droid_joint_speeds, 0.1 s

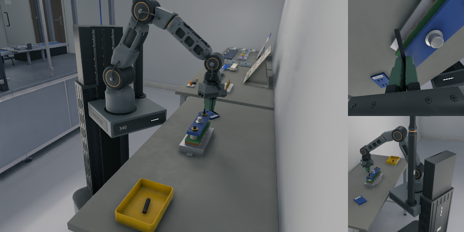R joints -32 19 106 0 54 43, 427 232 145, 1 0 -100, -18 -98 -1, 5. Torso joints 501. Base. Camera 1076 -477 520, -71 57 -41, 60 79 6

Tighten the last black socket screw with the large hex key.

[0.08, -0.12, 0.17, 0.02, -0.10, 1.64, 1.00, 0.000, 0.000, 0.000, 0.00]
